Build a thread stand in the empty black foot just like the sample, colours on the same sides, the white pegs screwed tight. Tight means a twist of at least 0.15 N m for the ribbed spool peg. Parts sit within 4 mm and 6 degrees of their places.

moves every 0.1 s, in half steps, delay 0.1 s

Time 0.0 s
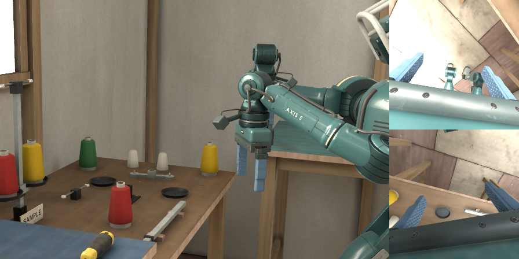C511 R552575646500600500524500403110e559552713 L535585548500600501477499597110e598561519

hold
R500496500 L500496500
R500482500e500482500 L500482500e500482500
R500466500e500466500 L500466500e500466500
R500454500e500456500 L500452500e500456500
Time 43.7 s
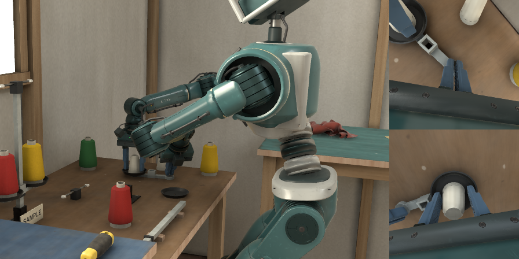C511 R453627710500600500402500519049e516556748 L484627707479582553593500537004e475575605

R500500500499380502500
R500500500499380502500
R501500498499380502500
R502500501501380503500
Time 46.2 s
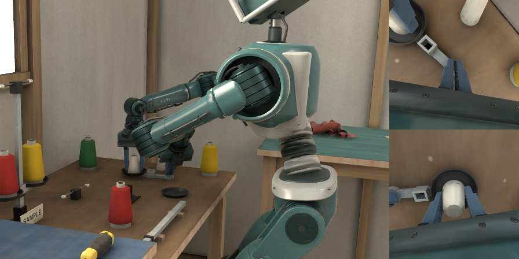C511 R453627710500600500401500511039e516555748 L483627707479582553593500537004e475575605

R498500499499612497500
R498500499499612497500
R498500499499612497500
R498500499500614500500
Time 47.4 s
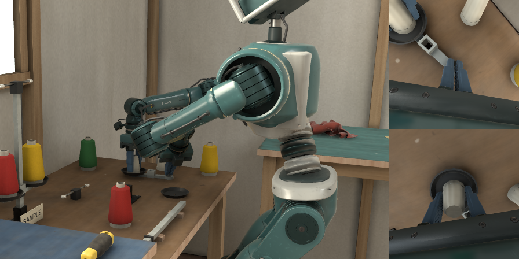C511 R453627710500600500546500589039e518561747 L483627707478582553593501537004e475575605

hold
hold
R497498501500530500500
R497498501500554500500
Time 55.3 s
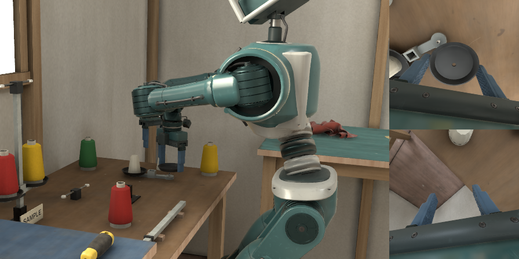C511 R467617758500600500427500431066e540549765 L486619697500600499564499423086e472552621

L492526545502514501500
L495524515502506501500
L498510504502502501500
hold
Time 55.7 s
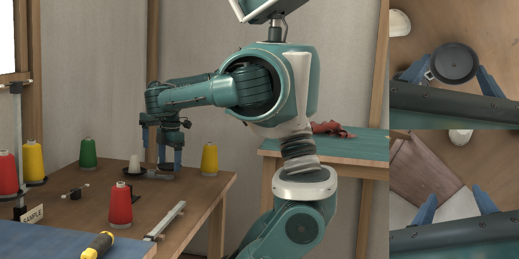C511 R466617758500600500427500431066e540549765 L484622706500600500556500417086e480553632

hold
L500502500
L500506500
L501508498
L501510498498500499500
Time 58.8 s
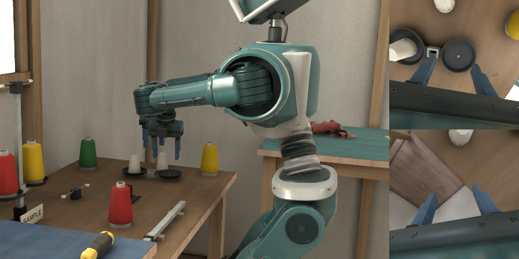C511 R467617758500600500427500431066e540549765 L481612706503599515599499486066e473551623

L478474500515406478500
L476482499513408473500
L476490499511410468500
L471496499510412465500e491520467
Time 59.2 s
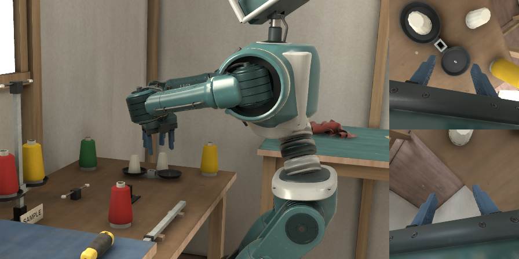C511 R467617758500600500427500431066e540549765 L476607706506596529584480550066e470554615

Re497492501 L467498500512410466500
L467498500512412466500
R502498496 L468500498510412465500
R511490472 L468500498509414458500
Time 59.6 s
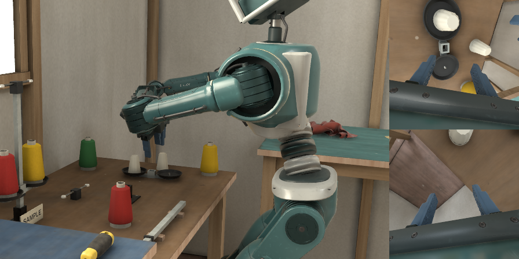C511 R467617758500600500427500431066e540548765 L469607706508591542528458586066e468559608

R522480444 L467498500509418453500
R534470416 L465500499510418452500
R540474404 L470502499510420452500e506528474
R533500423 L470508497510422447500e508528475
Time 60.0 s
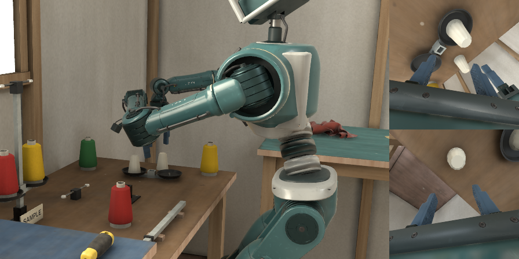C511 R472612744500600500427500431066e543547767 L462607705509584553458455579066e469566603

R522528451 L472510498509424444500
R510528476 L471518499508428442500
R502512492 L475520501507434444500
L480516499505444453500
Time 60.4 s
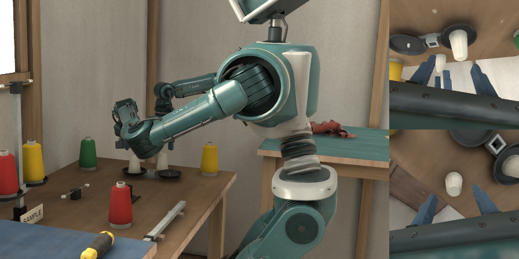C511 R476616735500600500427500431066e543548767 L456610705511576564410480539066e472573598

L487512500505458467500
L492506498504478482500
L498502499
hold
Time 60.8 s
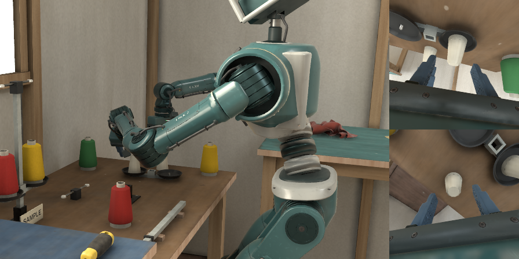C511 R476616735500600500427500431066e543548766 L453612705510572569401500514066e475578597

hold
R502520501500500500488
R502540501
R500548500
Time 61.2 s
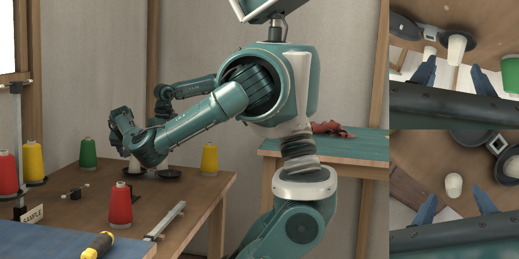C511 R476619735500600500427500431061e543549766 L453612705510572569401500514066e475578596

R500544500
R500540500
R500534500
R500522500
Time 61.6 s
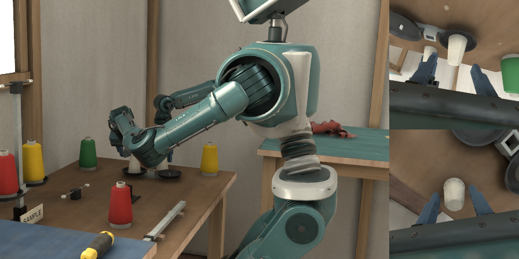C511 R476628735500600500427500431054e542552765 L453612705510572569401500514066e475578596

hold
hold
R500498500500500500460
R500500500500500500460
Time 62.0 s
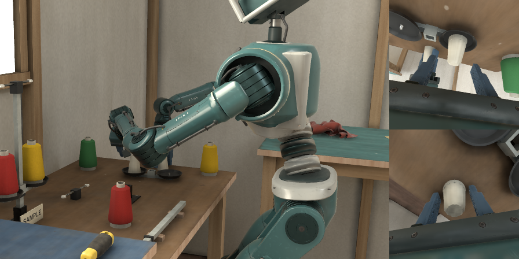C511 R476630735500600500427500431054e542553765 L453612705510572569401500514066e475578596

R498500499500500500460
R500500500500500500460
R500500500500500500490
R500500500500500500490
R500500500500500500490
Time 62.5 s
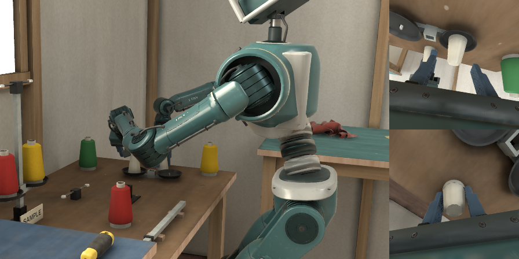C511 R476630735500600500427500431039e542553765 L453612705510572569401500514066e475578596

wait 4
R501476494
R504454487500494500500
R509454473502466501500
R511468459500434500500
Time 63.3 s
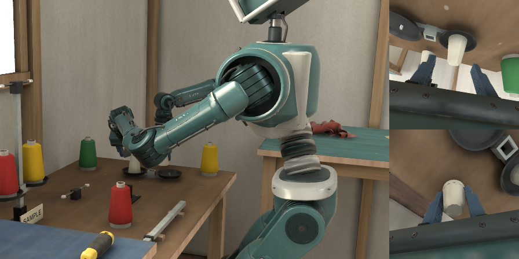C511 R477624733500600500431500428039e542552765 L453612705510572569401500514066e475578596

R513474446500414500500
R517476437500408500500
R520480432500406500500
R521488430500406500500
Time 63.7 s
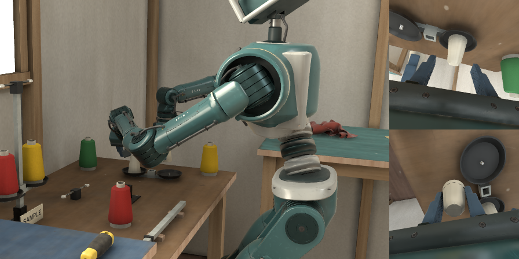C511 R480618721500600500487500401039e540550765 L453612705510572569401500514066e475578596

R517496433500412500500e467496486
R515504441500422500500
R510520461500448500500
R506532478499476502500
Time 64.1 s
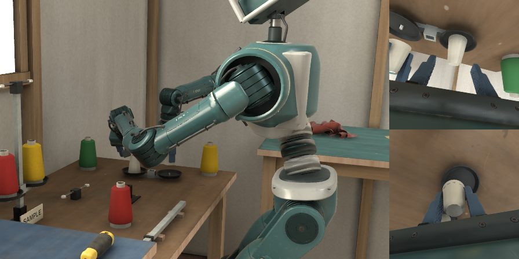C511 R483618707500600500547500412039e534550762 L453612705510572569401500514066e475578596

R502524492
R501510498
hold
hold
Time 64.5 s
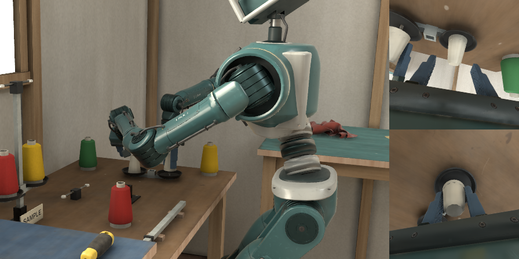C511 R484622706500600500552500415039e533552761 L453612705510572569401500514066e475578597

L500516513500502500488
L501532525500504500500
L501538530498504499500
L501534525500502500500
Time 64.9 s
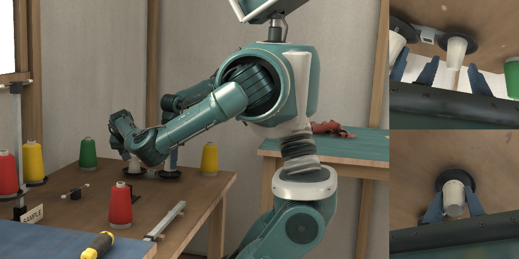C511 R484622706500600500552500415039e533552761 L453616708511572569401500516054e476579600

L503532521
L504530520
L503518512
hold
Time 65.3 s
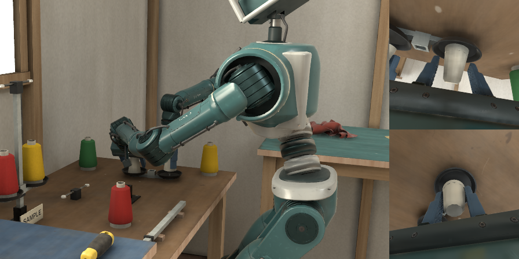C511 R484622706499600500552500415039e533552761 L454623713512572569401500517054e479580606

hold
L498498499500500500460
L500500500500502500460
L500500500500500500460
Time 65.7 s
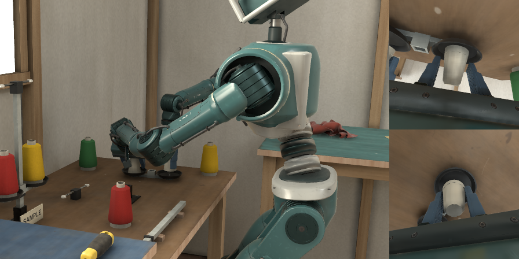C511 R484622706499600500552500415039e533552761 L454623713512572569401500517045e479580607

L500500500500500500460
hold
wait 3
R499502497
R497506496
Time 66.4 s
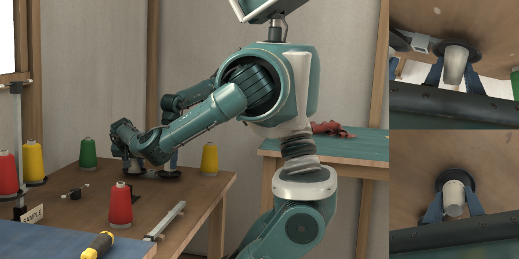C511 R484622706499600500552500415039e533552761 L454623713512572569402500517038e479580607

R497508496
R498508499
R498510499
R500510500
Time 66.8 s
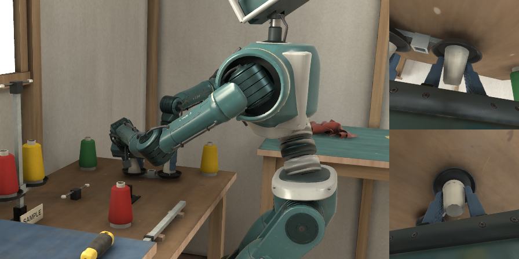C511 R483624705499600500552500415039e532553761 L454623713512572569402500517038e479580607

R500510500
R500508500
hold
hold
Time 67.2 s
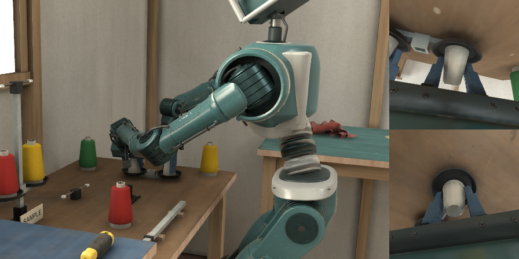C511 R483626705500600500552500415039e532554760 L454623713512572569402500517038e479580607

R500502500500548500500
R500502500499598497500
R500502500499618497500
R500502500501620498500
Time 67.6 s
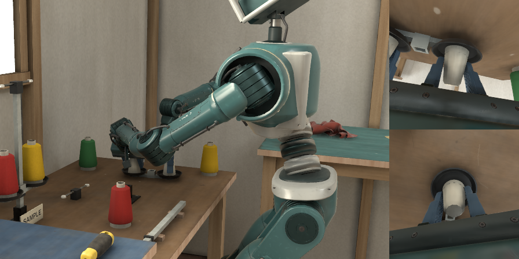C511 R483626705500600500508500400039e532555760 L454623713512572568402500517038e479580607

R501502498500618500500
R501502498498618499500
R500502500498620499500
R500502500498620499500
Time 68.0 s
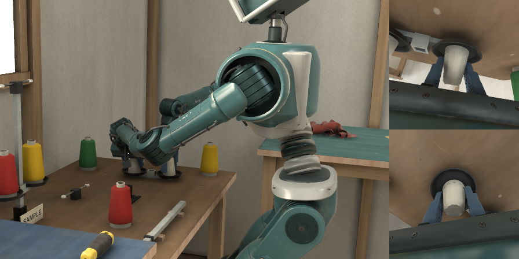C511 R483626705500600500428500430039e534559760 L454623713512572568402500518038e479580607

R500500500501620498500
R500500500499620497500
R498502499499618497500
R498502499499618497500e504512497
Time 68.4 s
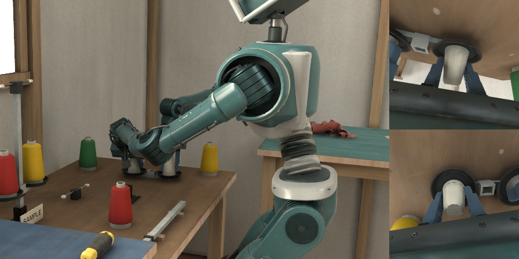C511 R484626705500600500401500512039e536562759 L454623713512572568402500518038e479580607

R498502499499618497500
R497502501499620497500
R497502501498620499500
R497502501500620500500
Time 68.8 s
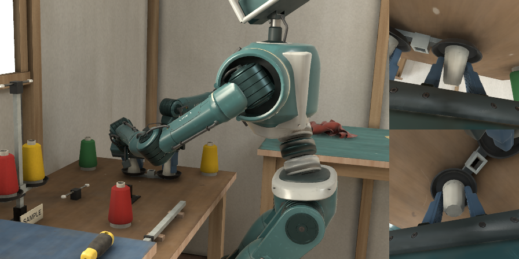C511 R484626705500600500447500585039e537566758 L453623713512572568402500518038e479580607

R497502501500618500500
R497502501500618500500
R496502503500620500500
R496502503500620500500
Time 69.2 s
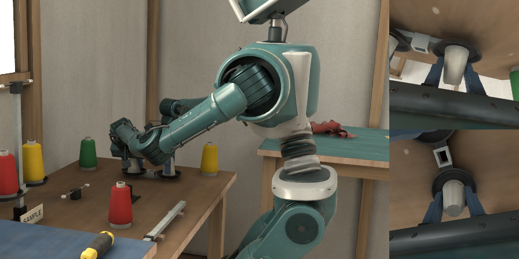C511 R484626705500600500531500595039e538570757 L453623713512572569402500517038e479580607

R498502504500622500500
R498502504500620500500
R498502504500620500500
R498502504501612498500 L503500499
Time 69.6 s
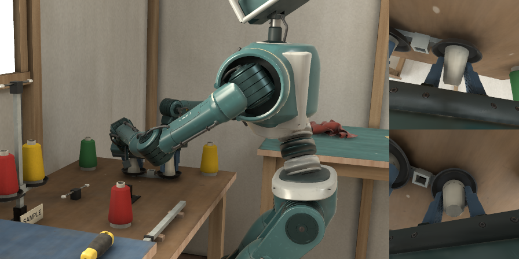C511 R484626705500600499593500536039e540575754 L454623713511572569401500517038e479580607

R498502504500576500500
R499502502502538501510
R499502502502512501509
R499500502500502500500
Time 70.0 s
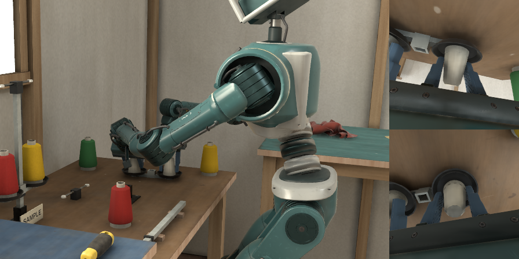C511 R483626705500600500599500488048e542579752 L454623713512572569401500517038e479580607

hold
R500500500500492500500
R499500497500450500500
R499500497502404501500
